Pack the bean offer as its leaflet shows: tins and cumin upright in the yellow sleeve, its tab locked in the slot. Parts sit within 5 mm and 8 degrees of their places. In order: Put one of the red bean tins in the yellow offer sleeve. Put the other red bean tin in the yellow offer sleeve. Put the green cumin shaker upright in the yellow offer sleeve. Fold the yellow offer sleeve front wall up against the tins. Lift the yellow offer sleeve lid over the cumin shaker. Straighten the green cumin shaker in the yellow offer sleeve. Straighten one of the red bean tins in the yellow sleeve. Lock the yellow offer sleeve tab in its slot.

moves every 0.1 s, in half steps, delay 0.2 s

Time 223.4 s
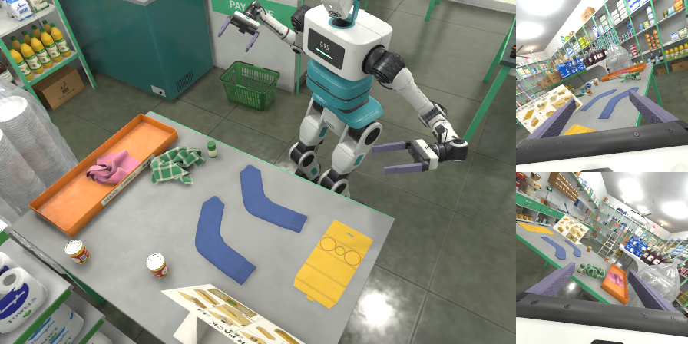C550 R464717630465509407413460529128e547757688 L593733459400507494496529596128e669751534

hold
B504500498
B513500492
B526500483
B539499475
B549498470
R498502499 L496500499 B556498466
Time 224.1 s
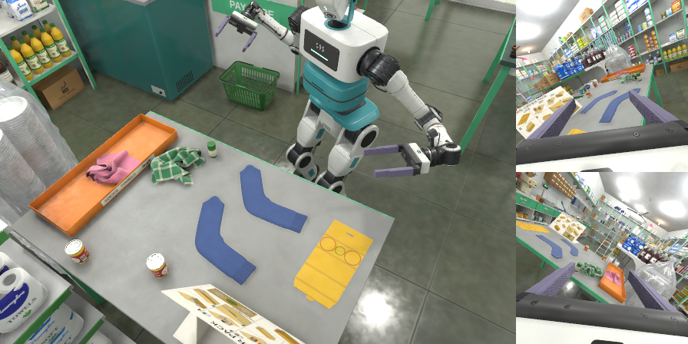C550 R461717630462509408414460531128e545757686 L586732456400507497499529596128e663751529

B560498463
R500500500 L498500499 B561498462
B559498463
R499500502 L499500502 B553498466
B545499471
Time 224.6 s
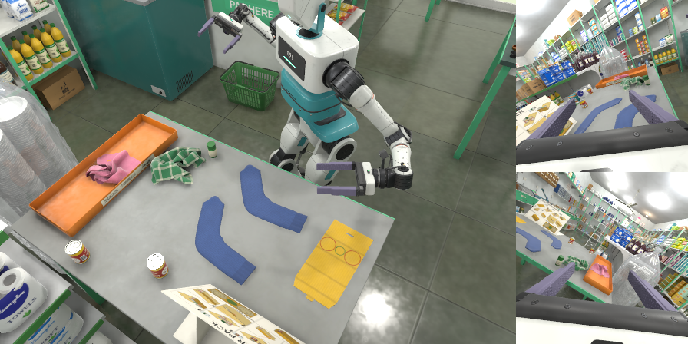C550 R437717631449509415420460544128e531757675 L535733440401507512513529595128e626751503

B535499478
B523500485
L506498500 B510500493
R503498499 L506498500
hold
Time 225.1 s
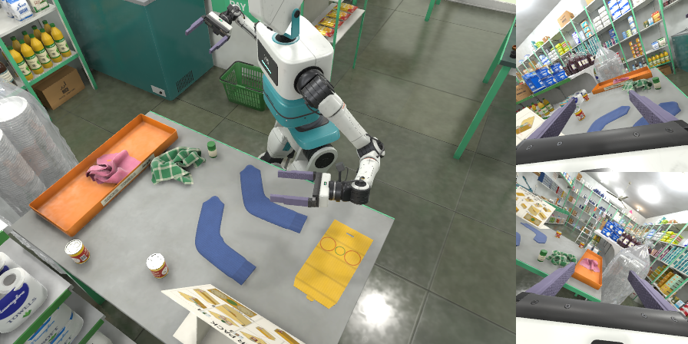C550 R424717633442510419424460551128e519757668 L504733435402507520522529593128e597751488

R500500500
hold
hold
R484510480504502495500 L478506490504494495497
R464520456508502488500 L453514482506488489493
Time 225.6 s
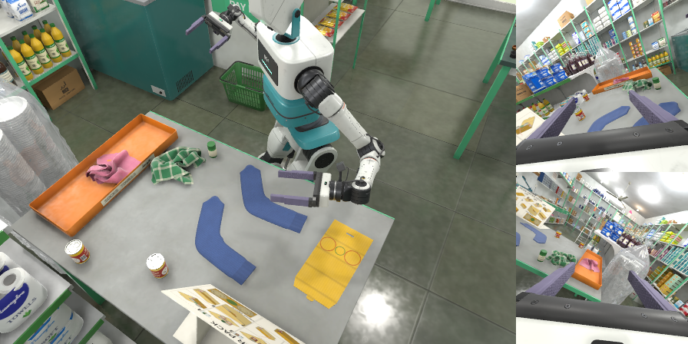C550 R424717633442509419424460551128e519757668 L505732435402507520521529593128e597751488

R449528438512504483500 L431522472507482486500
R442534429513506481500 L418526468510476484488
R437536424513506479500 L413526464512474483500
R437534424513506479500 L413528464513474481495
R441534425515508480500 L416530463512474479500
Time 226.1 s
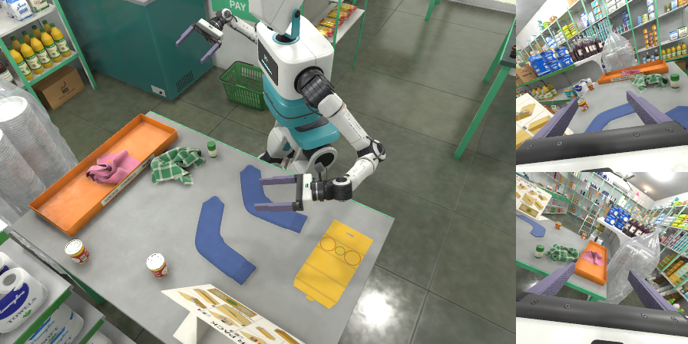C550 R412724618442525423420466549128e513752675 L488738428402517506510520598116e596750483

R448534423515508480500 L416528463512472479496
R461532423513506479500 L415528464513472479500
R472532427513506481496 L418528468513474481495
R485526438512506485500 L429522471510476484500
R496520450508504488500 L443518476507480486500
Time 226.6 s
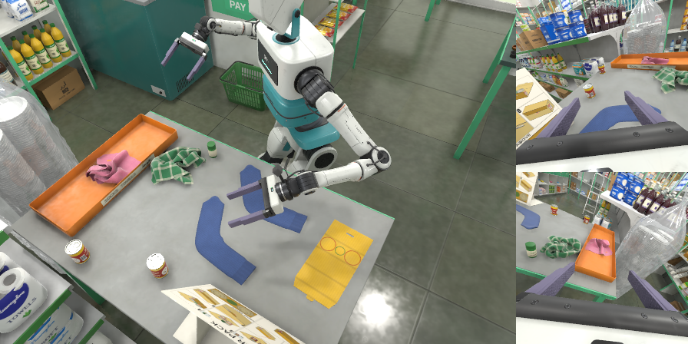C550 R399733596445546430417476550128e490735688 L464746419408537486488507599102e593738463

R501518454506502489490 L449518476506482487496
R505518460506504489500e446452490 L453516477506484487500
R508516465507504492500e456518474 L456516481508484490500
R512514464505502491500e459560458 L458514481506486489500
R515514463506502489490e459560454 L458514481506486489495
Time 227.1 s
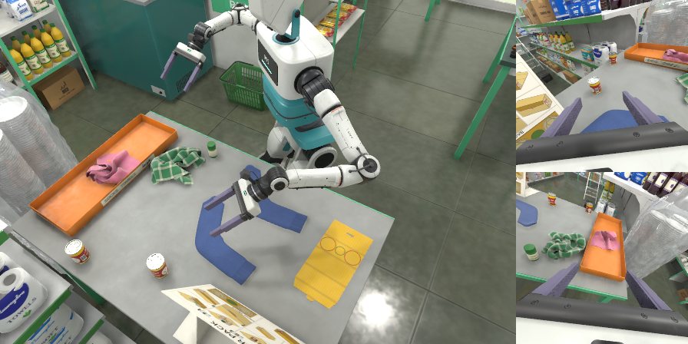C550 R398739584449557436416481551115e472715690 L450750413416548475474503596098e579729446

R521514458505502491500 L458516479506484489500
R528516457507502492500 L457516477508484488500e425526489
R532516456508502490500 L454516480508486488500
R540516450508504488491 L444520479508484488496
R557522439509504486500 L431524474510478484500
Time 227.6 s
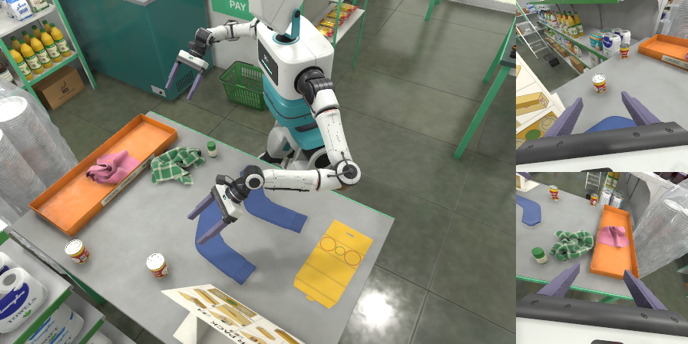C550 R404743573452565441416485551105e460729677 L438755407426558467460500592093e562728439

R569526429510504484490 L421526471510476482495
R572526427510504482500 L419524472510476482500
R573524428510504484490 L430520476510480484500
R574524426510504484500e459506391 L447516482506484487500
R574524426510502482491e456480400 L470510490504490493500
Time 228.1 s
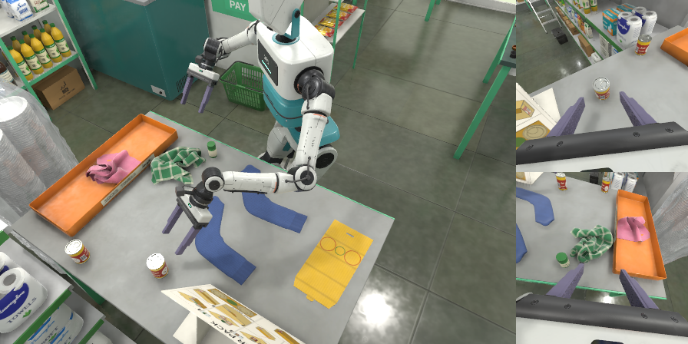C550 R422750553461577450416492554077e446739653 L417762399445573461441499581084e527735443

R572524427510502482500e455460408 L489504496
R564522437509502486495e466460421 L499502497499498502497
R550516454508502490500e477466439 L501502498499498502497
R531510472503502492500e487476464 L501502498500500500500
R512504489 L500500500
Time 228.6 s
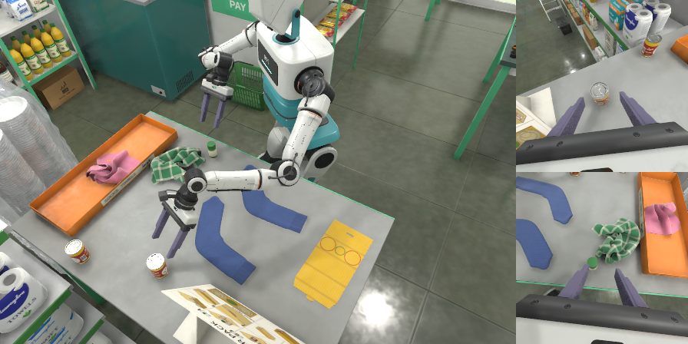C550 R441756535470586459417498556062e435734626 L411763397451577459436500577083e513731446

hold
R500500500501498498500
hold
R501498498500500500500
hold
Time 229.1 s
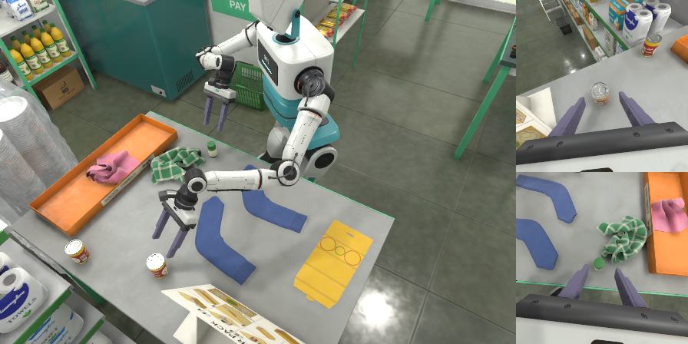C550 R443757532473588460417500556062e433731621 L411763397451577459436500577081e513731446

R500500500
hold
hold
L502500501
hold
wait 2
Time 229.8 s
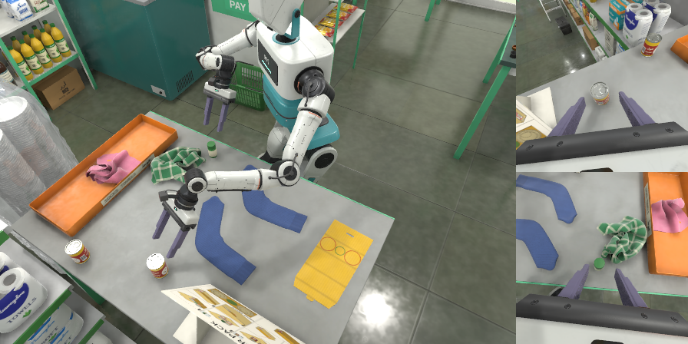C550 R443757532472588460417500556062e433731621 L411763397451577459436500577081e514731446

R494522492 L491520490
R491544482 L481538481
R489554477 L474548476
R489556475 L472550476e471488511
R489558475 L473552474e466484514
R489558475 L474550472
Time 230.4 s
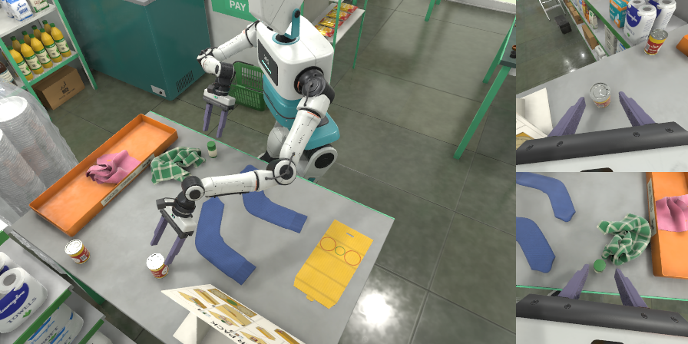C550 R442765529473588461418500557062e435734621 L408771394451577460436500577081e510731448

R488552479 L476546477
R491540484 L481536483
R497522490 L489520490
hold
R500500500
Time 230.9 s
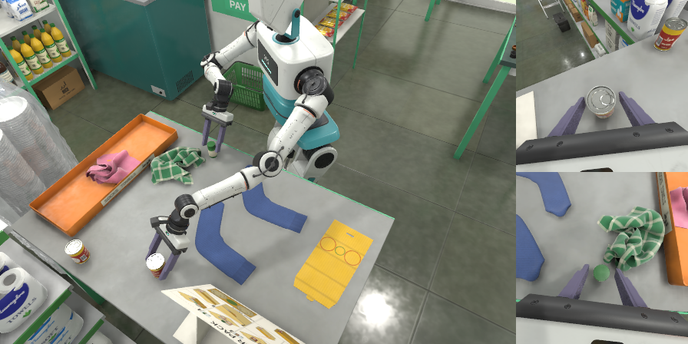C550 R439779523472588461418500557062e438739620 L401784387451577460436500577081e498726454

hold
R500500500500500500460 L500500500500500500460
R500500500500500500460 L500500500500500500460
R500500500500500500460 L500500500500500500460
hold
R500500500500500500460 L500500500500500500460
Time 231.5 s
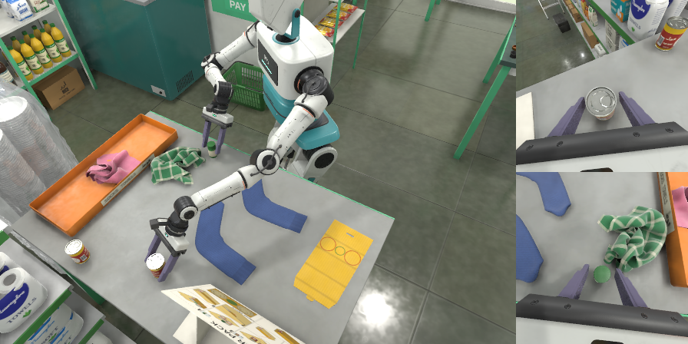C550 R439780522472588460417500556062e439740620 L401784387451577459436500577081e497725454

R500500500500500500463 L500500500500500500490
R502496501 L500494500500500500490
R504472506 L505472504500500500490
R506444513 L511444510
R510422520 L521420513
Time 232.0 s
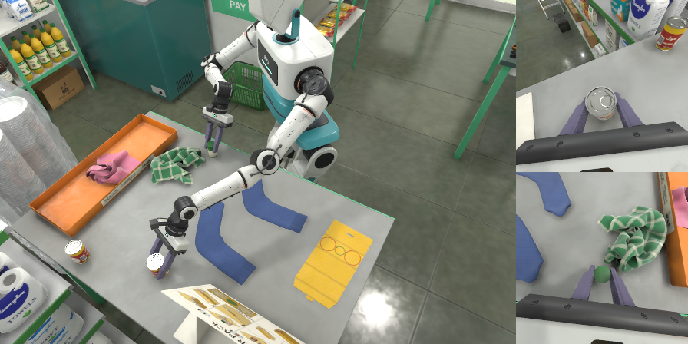C550 R439780522473588460417500556035e438740620 L401784387451577459436500577056e497725454

R507414528 L530412517500498500500
R491426539 L547424516500494500500
R474446552501498498500 L567448515502490501500
R456468567 L585470512502486501500
R444486576500496500500 L600488511500482500500
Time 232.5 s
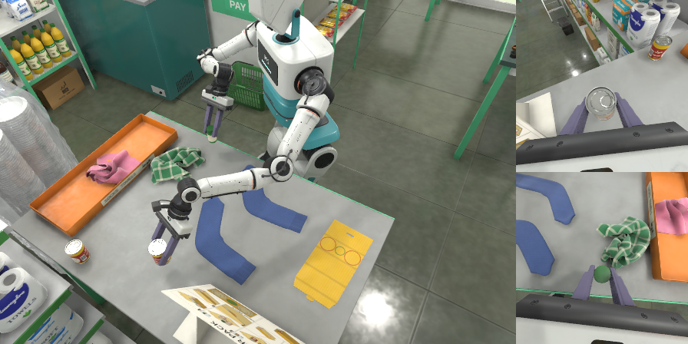C550 R440763528473587460417500556035e434732621 L406767390451577458435501576056e510727446

R442494582 L609498510500478500500
R447496587500498500500 L611500511503478499500
R456496591502496501500 L611500511503478499500e593482477
R467496595 L611500509501478498500
R481498597500498500500 L613500509501478498500
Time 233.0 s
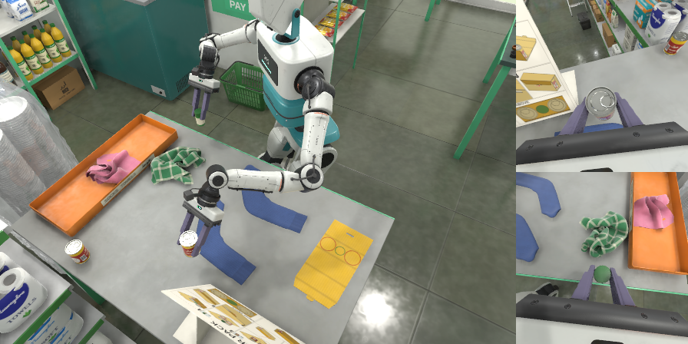C550 R425756550474587459416501554035e437727647 L435761394459576450423500563056e535730439

R493498601500498500500 L613500509503478499500
R501496602502496501500 L611500509503478499500
R505496597 L607498509501478498500
R504498573 L592498510500482500500
R503498547 L577500510500486500500e525328507
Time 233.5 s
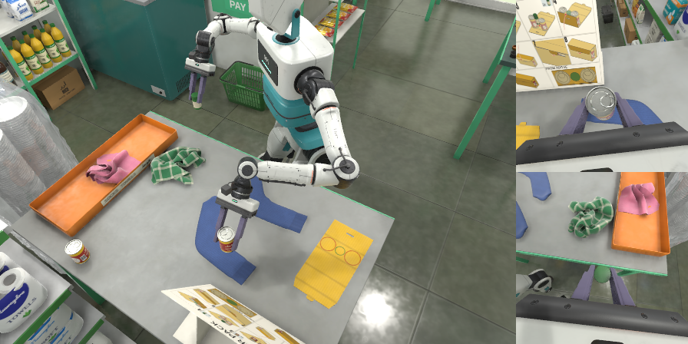C550 R420755578475587458414500551035e453716677 L466761397470577443411500546056e561716434

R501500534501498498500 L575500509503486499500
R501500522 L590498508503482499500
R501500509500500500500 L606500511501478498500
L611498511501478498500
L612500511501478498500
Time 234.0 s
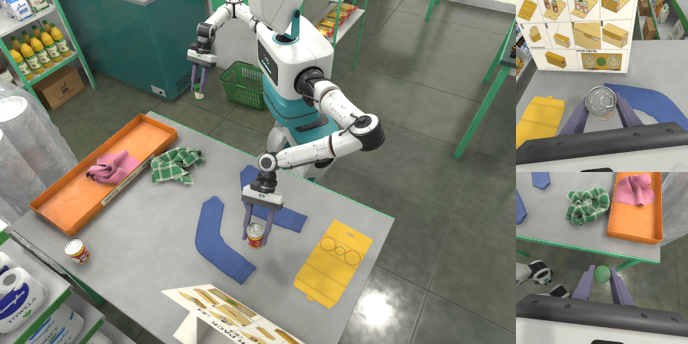C550 R421755591476588458413500550035e465704689 L490762400479577439405499532056e571675438

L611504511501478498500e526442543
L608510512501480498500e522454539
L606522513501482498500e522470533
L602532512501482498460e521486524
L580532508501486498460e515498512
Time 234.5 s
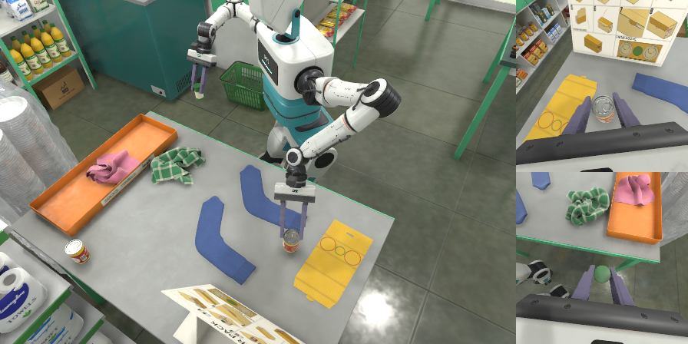C550 R421755591476588458413500550035e466704689 L520762403492577436401500512046e578657450

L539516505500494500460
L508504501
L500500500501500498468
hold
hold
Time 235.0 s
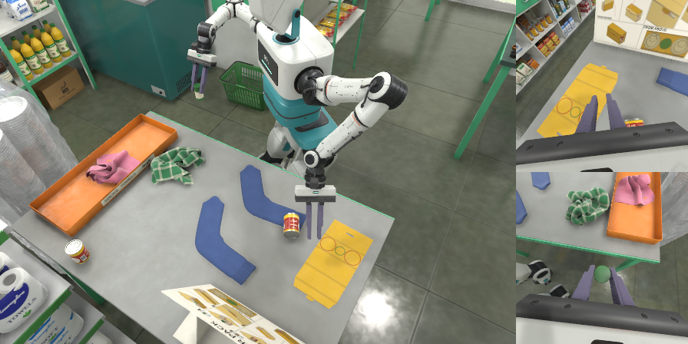C550 R421755591476588458413500550035e465704689 L537768405498577436400499503010e582656454

L481502512502500501540
L459506526502502501540
L441508537503504499540
L431508540503504499540
L441508535502502501540
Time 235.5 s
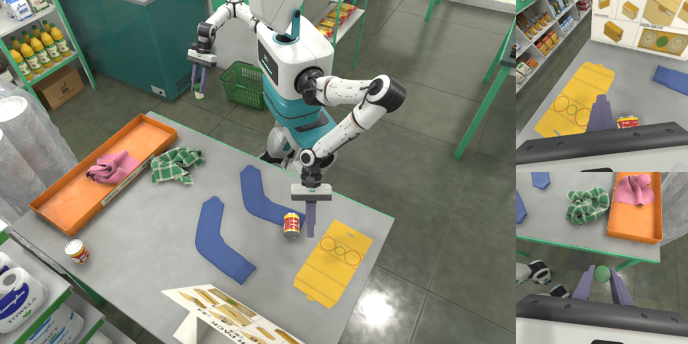C550 R421755591476588458413500550035e465704689 L534768407498577437400500503000e581658452

L460506524502502501540
L479502512502502501540
L494502504502500501540
L500500500500500500523
hold
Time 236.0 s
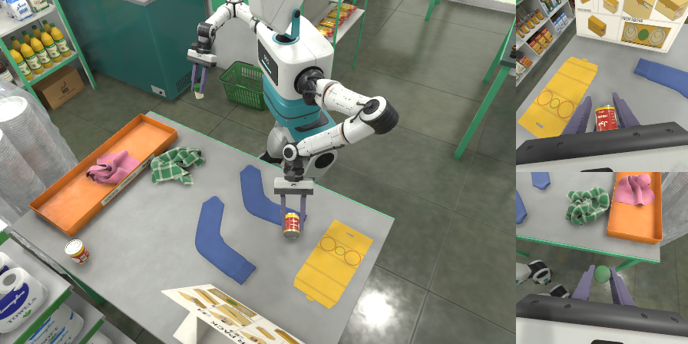C550 R421755591476588458413500550035e465704689 L519770416496579439400500506061e578669444

hold
hold
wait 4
L498500499
hold
L498500499
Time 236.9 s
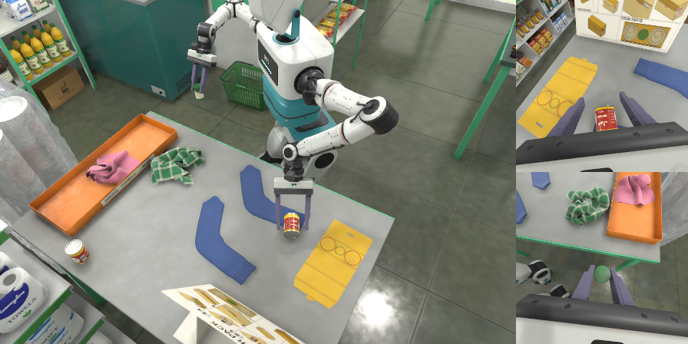C550 R421755591476588458413500550035e465704689 L519770416497579439400500506084e578669444

hold
hold
Le496492501
Le485480501
L500500500e474470502
Le467464503
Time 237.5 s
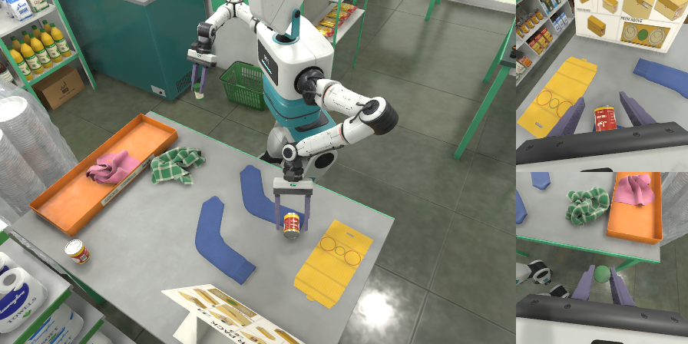C550 R421755591476588458413500550035e465704689 L519770416496579439400500506084e577668443

Le463464504
Le460464505
Le458462507
Le454464510
Le452464511
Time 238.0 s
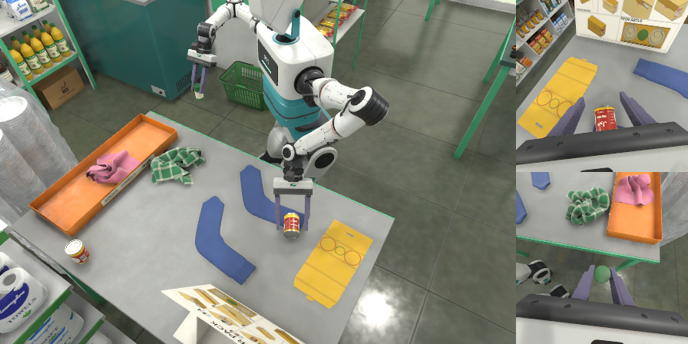C550 R421755591476588458413500550035e465704689 L519770415497579438400500506084e568659444

Le449466514
Le446468515
L501508503498500499500e455488501
L501522509494500500500e475528474
L501536515489500501500e492566455
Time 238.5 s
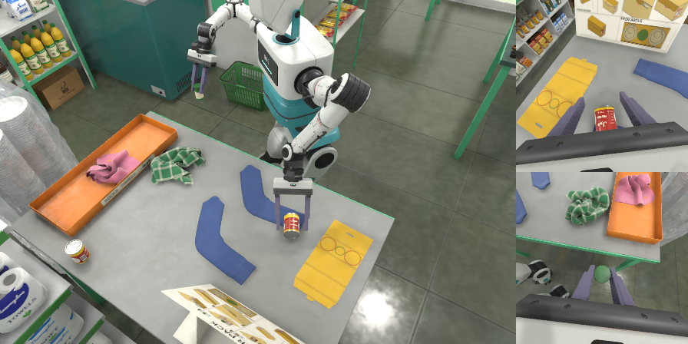C550 R421755591476588458413500550035e465704689 L519770415497579438400500506084e554650447

L499542516487500502500e501588448
L498544518487500502500e504602451
L500544519487500502500e519616458
L503538516487500502500e523610470
L505528510487500502500e489572482
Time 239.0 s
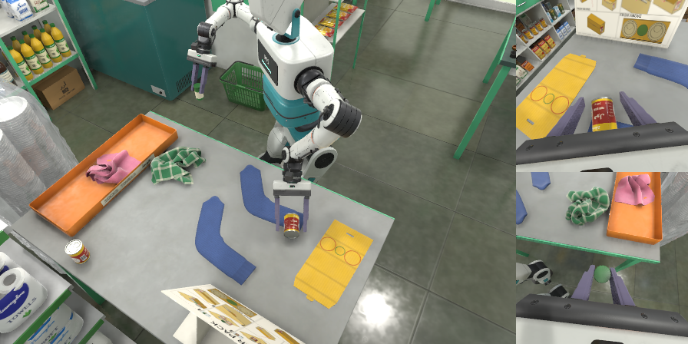C550 R421755591476588458413500550035e466704689 L519780419496573431400500506084e551668436

L501524509491500501500e442532491
L497516509e444510498
hold
L502502501
hold
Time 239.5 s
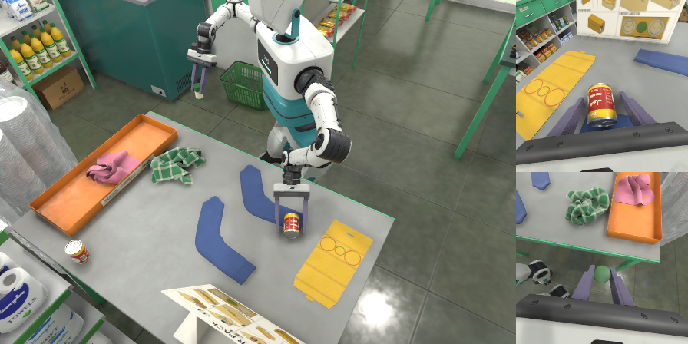C550 R421755591476588458413500550035e465704689 L519787423496566425400500505084e545685431

L500500500500502500460
L500500500500500500460
L502500501500500500460
L502500501500500500460
L500500500500500500460
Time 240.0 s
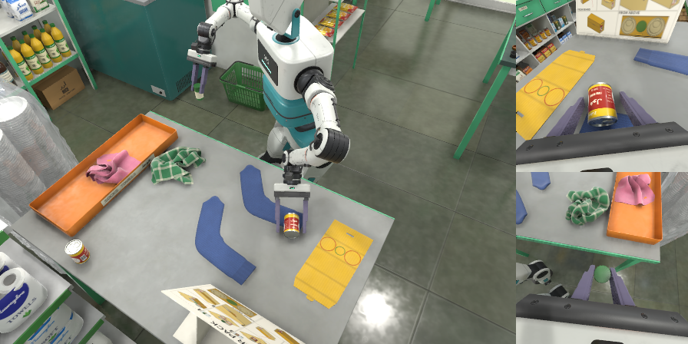C550 R421755591476588458413500550035e465704689 L519787423495566425400500506083e545685432

L500500500500500500490
L497500501501500498490
L498490499510502497490e492458510
L499478497520504496500e503410522
L499466496527502496500
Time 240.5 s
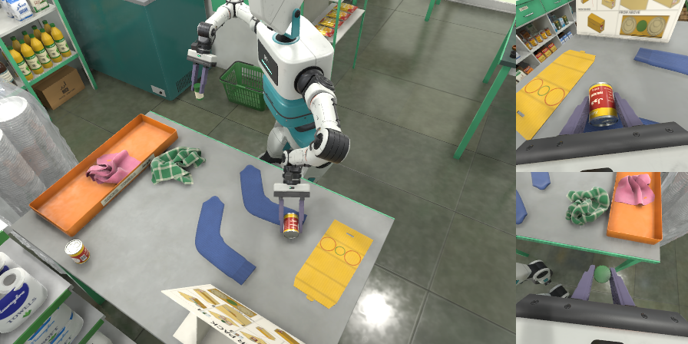C550 R421755591476588458413500550035e465704689 L519787423496567426400501506056e545685432

L504460495532502494500e514368558
L511464493534502493500e524384565
L519478494534502495500e525412557
L525492496534502495500e512440546
L527500495533502497500e491456537
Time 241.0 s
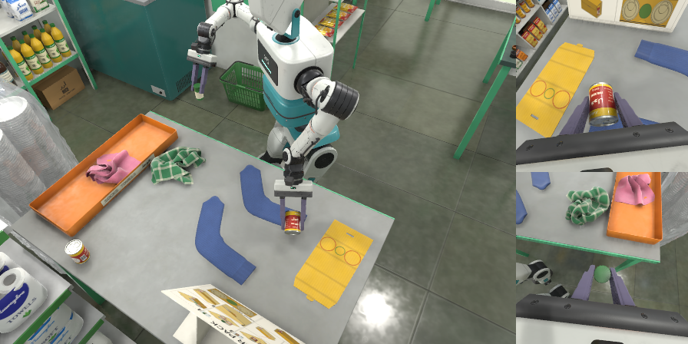C550 R421755591476588458413500550035e465704689 L521779421498585448400503509056e548654443

L518502496524502498500e476472526
L511500498515502499500e474484514
L509500499511500498500e469490510
L509500499510500497500e460490512
L512502502511502498500e458494511
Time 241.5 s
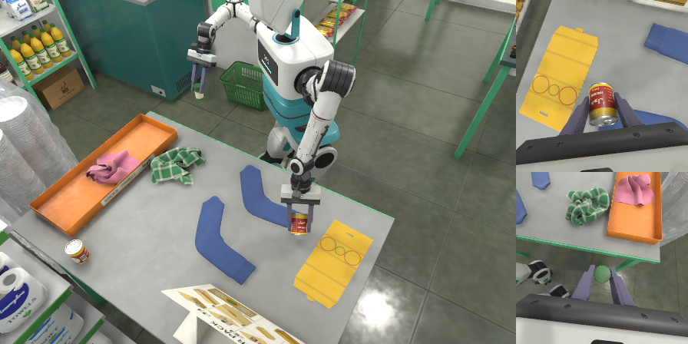C550 R421755591476588458413500550035e466704689 L526779420499595469401503512056e546643452

L513502505511502498500e461496510
L510498491507500498500e491500501
L513496487511500498500e571512484
L514500496518502498500e619526475
L515504505522504499500e606536480
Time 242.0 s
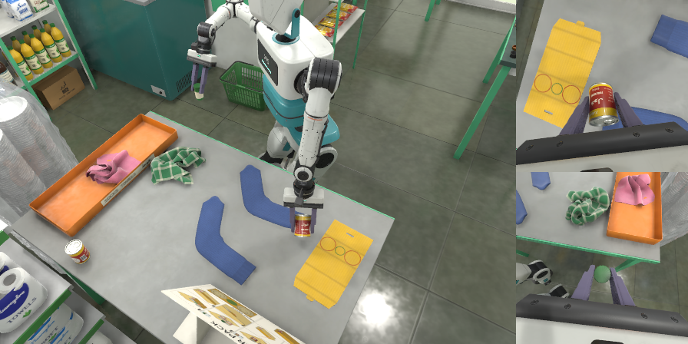C550 R421755591476588458413500550035e466704689 L529779419502597478401504512056e538642454

L521502501525504496500
L526502498529504495500
L531502496534504495500
L533500497538504494500
L533500497538504494500
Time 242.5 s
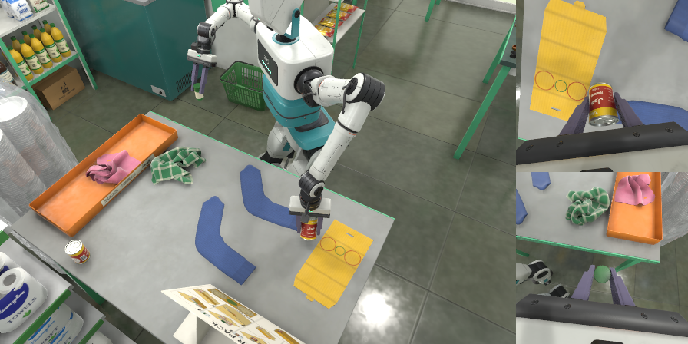C550 R421755591476588458413500550035e466704689 L535780419504600503401504516056e566652448

L534500495536504493500
L534498495534504493500
L534496495534504493500
L534496493534504493500
L534496493534502495500
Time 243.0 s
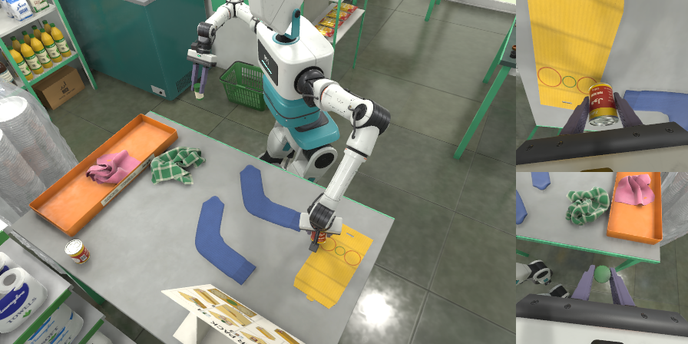C550 R421755591476588458413500550035e466704689 L544780417510592537402502520056e571668441

L530496493529502495500
L523498495521502495500
L515498499514502496500
L508498501507502498500
L503498499503500499500
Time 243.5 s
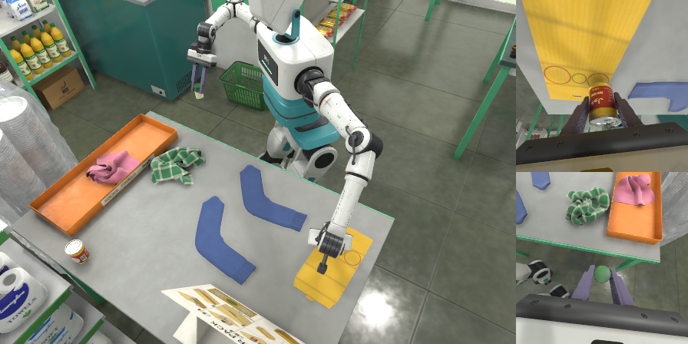C550 R421755591476588458413500550035e466704689 L552779416514579560403500523056e569688435

hold
hold
L500498500
hold
hold
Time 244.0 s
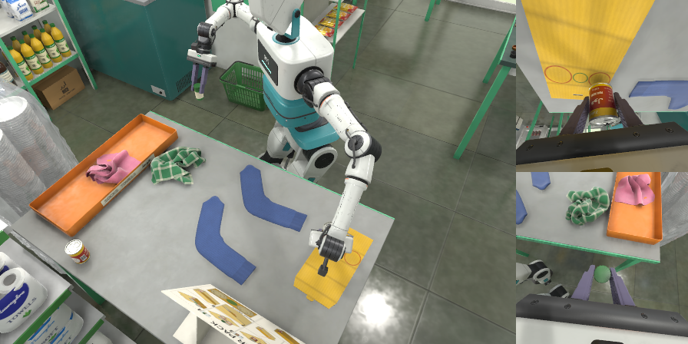C550 R421755591476588458413500550035e465704689 L552779416515577562403500523056e569692434

L500520500
L500538500
L502536501
L501522498
L500508500
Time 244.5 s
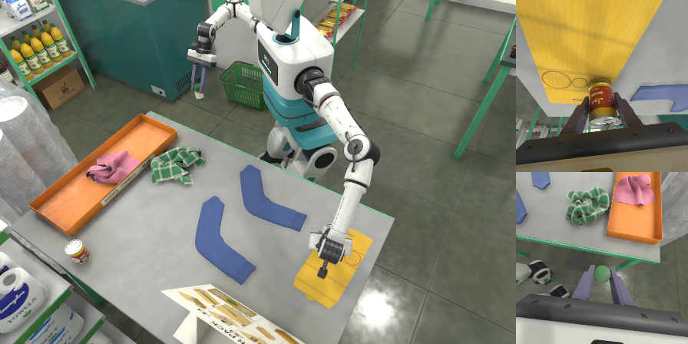C550 R421755591476588458413500550035e466704689 L552783416515577562403500523056e569695434

L500502500
hold
hold
L500502500500500500516
hold
hold
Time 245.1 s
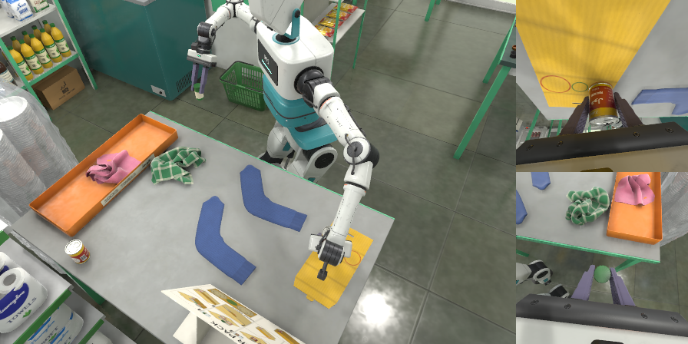C550 R421755591476588458413500550035e465704689 L553786416515577562403500523056e569698434

hold
L499486496
L496462488
L495436479
L495416473
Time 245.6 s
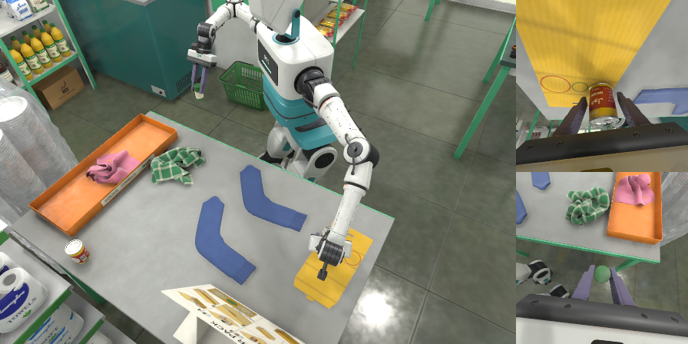C550 R421755591476588458413500550035e465704689 L552785415515577562403500523072e569698434

L489418471496500501500
L484442471487500502500
L480466472477500505500
L476484471472500507500
L474492472468498508503
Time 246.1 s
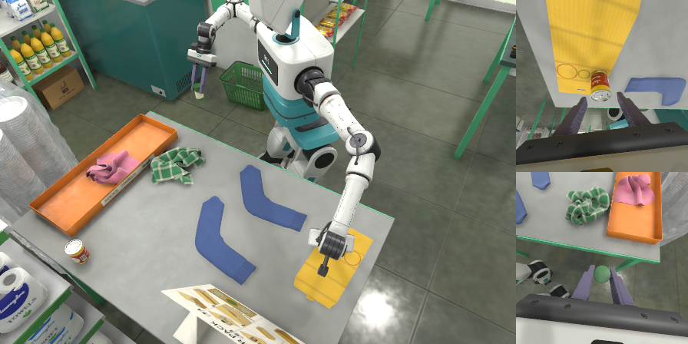C550 R421755591476588458413500550035e465704689 L550767408514580558403501523072e569690435

L472496471466498507500
L472494471466498507500
L472492469465498509500
L472492469465500509505
L472492469465500509500
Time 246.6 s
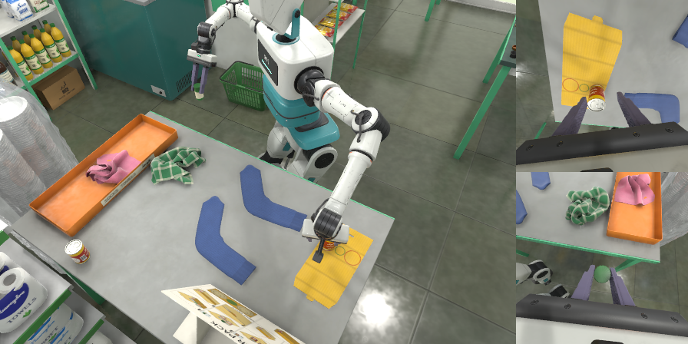C550 R421755591476588458413500550035e465704689 L543764400508595531402501522072e572673440

L472490469463498509500
L472490469463498509500
L472490469463498509500
L474488470465498509500
L474488470466500507503
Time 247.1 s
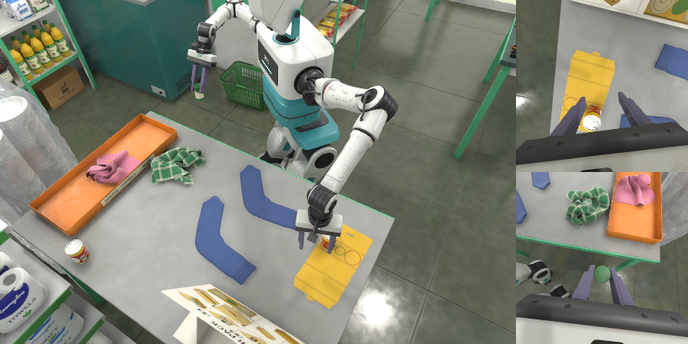C550 R421755591476588458413500550035e465704689 L535761391501600497402501520077e576661447

L472488469464500507500
L472486469463498509500
L472484469465498509500e463462515
L474484472466500507500e461470510
L473486474468500508500e478488501
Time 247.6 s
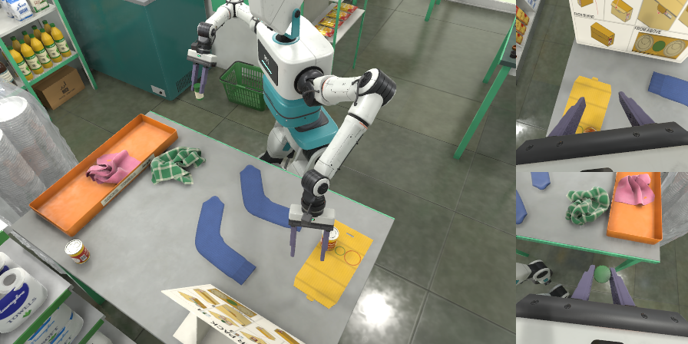C550 R421755591476588458413500550035e465704689 L528758383494593463402501519080e572650452

L476488477472500507500
L483490481479500505500
L487492487486498504500
L494496494
L499498497497500501500
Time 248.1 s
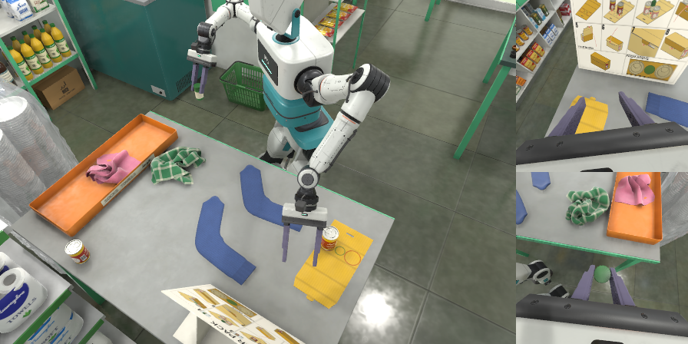C550 R421755591476588458413500550035e465704689 L521755376489579440402500519080e569649452

hold
hold
hold
B501500497
B503500489
